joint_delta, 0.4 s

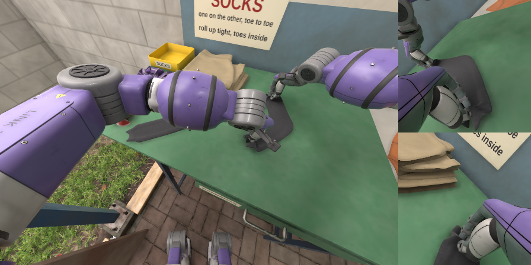R joints 112 55 -94 81 62 -48 43, 646 -327 841, 0 0 -100, 100 -8 0, 0, tips 16 42 122, 21 56 125, 4 54 124, -12 52 122. L joints 110 5 -96 102 48 -62 56, 423 -189 842, 0 0 -100, -62 78 0, 0, tips 16 -42 122, 20 -57 125, 4 -56 124, -12 -53 122. Torso joints 366. Base. Head 0 55. Camera 177 0 1234, 57 0 -82, 0 -100 0

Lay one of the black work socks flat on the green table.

R498487492490494508510500t500509497i500492497m500498499r500500500 L494510496499495509494500t501490496i500508497m500502499r500499500 B500500500
